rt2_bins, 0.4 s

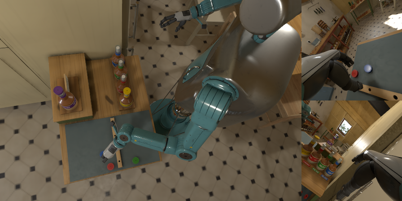R 354 -201 332, 33 34 -88, 62 63 48, 96, tips 15 -12 123, 21 106 124, 4 106 125. L 238 529 133, 1 -1 -100, -6 -100 1, 63, tips 15 -8 124, 23 -86 126, 7 -86 125. Base. Camera 165 535 1194, 4 -33 -94, -83 -54 15

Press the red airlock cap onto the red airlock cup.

0 128 128 128 128 128 128 0 128 128 128 128 128 128 128 128 128 105 167 95 130 129 181 86 128 128 128 128 128 128 128 128 128 128 128 128
